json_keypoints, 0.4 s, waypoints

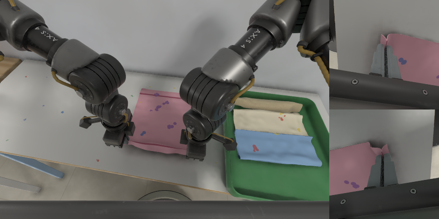R 314 -91 54, 1 -1 -100, -99 16 -2, 2. L 352 136 54, 1 0 -100, 99 -17 1, 2. Base. Head 0 55. Camera 122 0 567, 57 0 -82, 0 -100 0
{"right": {"points": [312.1, -89.6, 174.2, 324.8, -92.7, 54.4, 302.7, -89.0, 54.0]}, "left": {"points": [350.0, 136.4, 173.6, 362.7, 134.5, 53.8, 340.6, 138.2, 53.5]}, "base": [0.0, 0.0, 0.000], "head": [0.001, 0.961]}

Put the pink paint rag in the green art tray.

{"right": {"points": [303.1, -89.0, 151.7, 314.8, -91.1, 31.7, 291.9, -87.2, 31.7]}, "left": {"points": [341.8, 137.9, 151.1, 352.9, 136.2, 31.1, 330.1, 140.1, 31.1]}}
